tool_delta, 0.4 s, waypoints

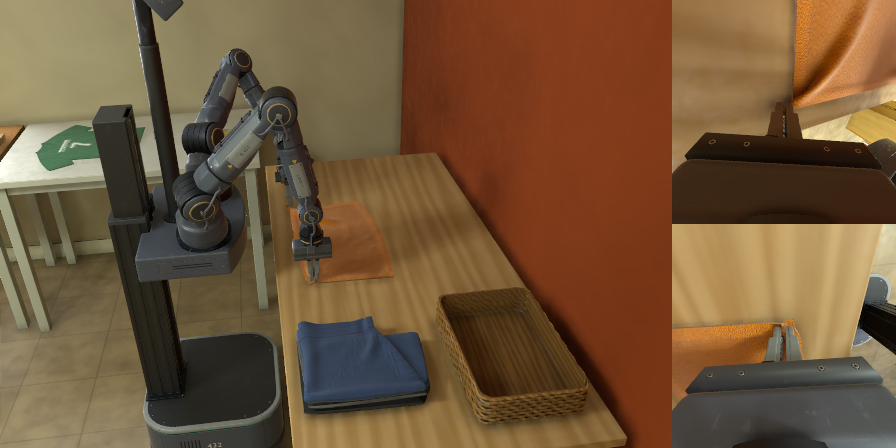R -94 1091 1563, 0 100 0, -99 0 -13, 5. L -193 1087 2018, 7 87 -50, 12 -50 -86, 2. Base. Camera 1111, -1 50 86, 100 3 0

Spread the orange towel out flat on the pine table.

R500508502500500500523 L502496497500499501511 B500500500
